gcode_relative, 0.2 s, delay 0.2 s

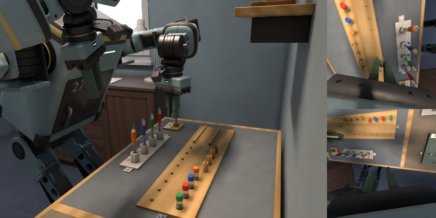R 357 -278 282, 0 25 -97, 24 -94 -24, 26. L 451 -32 157, 1 0 -100, -92 39 0, 13. Base. Camera 742 -757 414, -39 87 -30, 92 40 -2

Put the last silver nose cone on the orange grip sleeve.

T2 G91 G1 X-33.6 Y-21.0 Z8.2 A0.0 B-0.2 C10.4 S0.4
